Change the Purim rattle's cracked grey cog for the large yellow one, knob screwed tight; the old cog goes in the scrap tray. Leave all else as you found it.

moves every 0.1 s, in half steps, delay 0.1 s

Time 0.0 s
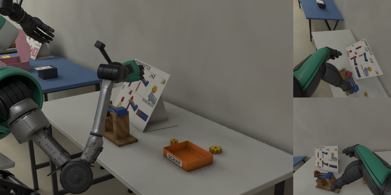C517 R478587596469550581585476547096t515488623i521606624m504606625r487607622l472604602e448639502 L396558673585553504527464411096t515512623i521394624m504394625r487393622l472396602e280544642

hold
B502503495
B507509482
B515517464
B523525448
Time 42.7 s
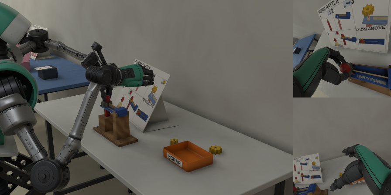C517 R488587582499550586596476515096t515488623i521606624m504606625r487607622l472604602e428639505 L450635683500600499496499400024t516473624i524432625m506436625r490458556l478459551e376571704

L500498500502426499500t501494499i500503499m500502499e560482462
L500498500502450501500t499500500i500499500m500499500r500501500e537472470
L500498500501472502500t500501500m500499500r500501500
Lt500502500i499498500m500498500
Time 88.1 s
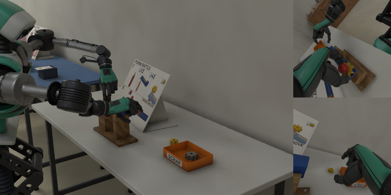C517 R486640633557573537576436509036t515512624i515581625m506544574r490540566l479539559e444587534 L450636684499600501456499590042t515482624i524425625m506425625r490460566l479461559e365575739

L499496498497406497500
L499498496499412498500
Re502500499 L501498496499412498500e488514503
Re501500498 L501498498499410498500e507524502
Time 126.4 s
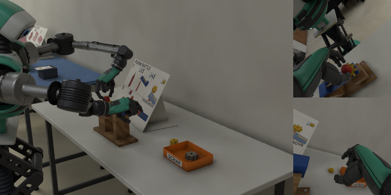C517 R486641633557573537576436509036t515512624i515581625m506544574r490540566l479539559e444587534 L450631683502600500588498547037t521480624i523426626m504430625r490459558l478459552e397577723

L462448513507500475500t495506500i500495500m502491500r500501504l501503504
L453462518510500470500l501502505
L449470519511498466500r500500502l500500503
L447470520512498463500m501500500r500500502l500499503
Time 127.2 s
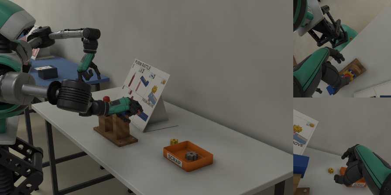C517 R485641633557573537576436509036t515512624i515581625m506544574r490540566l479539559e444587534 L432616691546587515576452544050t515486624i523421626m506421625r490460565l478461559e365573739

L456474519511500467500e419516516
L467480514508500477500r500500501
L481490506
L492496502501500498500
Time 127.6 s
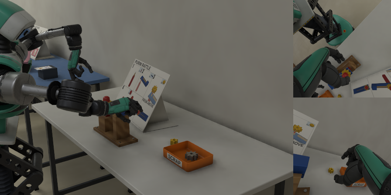C517 R485640633557573537576436509036t515512624i515581625m506544574r490540566l479539559e444587534 L425611694561576520566437541050t515486624i523421626m507421625r490460566l478461559e352576741

hold
hold
hold
hold
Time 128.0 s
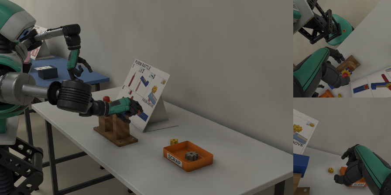C517 R486641633557573537576436509036t515512624i515581625m506544574r490540566l479539559e444587534 L425611694561577521566437541050t515486624i523421626m507421625r490460566l478461559e352576741

hold
hold
hold
hold
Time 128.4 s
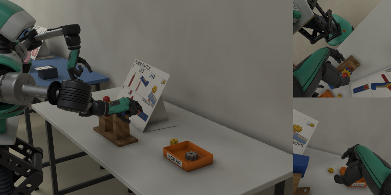C517 R486641633557573537576436509036t515512624i515581625m506544574r490540566l479539559e444587534 L425611694561577521566437541050t515486624i523421626m507421625r490460566l478461559e352576741

hold
hold
hold
hold
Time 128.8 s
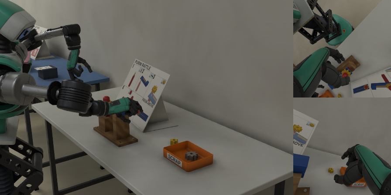C517 R486641633557573537576436509036t515512624i515581625m506544574r490540566l479539559e444587534 L425611694561577521566437541050t515486624i523421626m507421625r490460566l478461559e352576741

done
